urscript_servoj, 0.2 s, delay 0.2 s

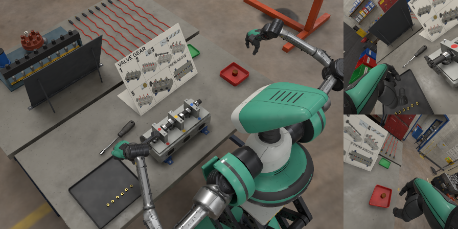R joints 110 87 -75 114 -103 86 -140, 472 -399 250, 0 0 -100, 97 -25 0, 23, tips 15 21 125, 15 73 125, 6 44 74, -10 40 66, -21 39 59. L joints 129 104 -101 130 78 -77 32, 410 387 178, 0 -1 -100, -100 -9 0, 10, tips 18 -30 107, 18 -66 108, 7 -43 74, -10 -40 66, -22 -39 59. Torso joints 226. Base. Camera -263 698 1404, 47 -38 -80, -65 -76 -2
servoj([1.9184, 1.5146, -1.3158, 1.9911, -1.7976, 1.4966, -2.4417]) # right
rq_move(194) # right
set_thumb([0.015, 0.021, 0.125]) # right
set_index([0.015, 0.073, 0.125]) # right
set_middle([0.006, 0.044, 0.074]) # right
set_ring([-0.010, 0.040, 0.066]) # right
set_little([-0.021, 0.039, 0.059]) # right
servoj([2.2483, 1.8221, -1.7684, 2.2669, 1.3540, -1.3421, 0.5500]) # left
rq_move(230) # left
set_thumb([0.018, -0.030, 0.107]) # left
set_index([0.018, -0.066, 0.108]) # left
set_middle([0.007, -0.043, 0.074]) # left
set_ring([-0.010, -0.040, 0.066]) # left
set_little([-0.022, -0.039, 0.059]) # left
set_torso([0.226])
set_base([0.000, 0.000, 0.0000])

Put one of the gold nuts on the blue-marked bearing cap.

servoj([1.9197, 1.5130, -1.3148, 1.9906, -1.7982, 1.4988, -2.4415]) # right
rq_move(195) # right
set_ring([-0.010, 0.040, 0.065]) # right
set_little([-0.021, 0.039, 0.060]) # right
servoj([2.1810, 2.0001, -1.8214, 2.1565, 1.3390, -1.1982, 0.2832]) # left
rq_move(227) # left
set_thumb([0.017, -0.028, 0.106]) # left
set_index([0.018, -0.063, 0.108]) # left
set_middle([0.006, -0.043, 0.074]) # left
set_little([-0.021, -0.039, 0.059]) # left
set_base([0.000, 0.000, -0.0003])
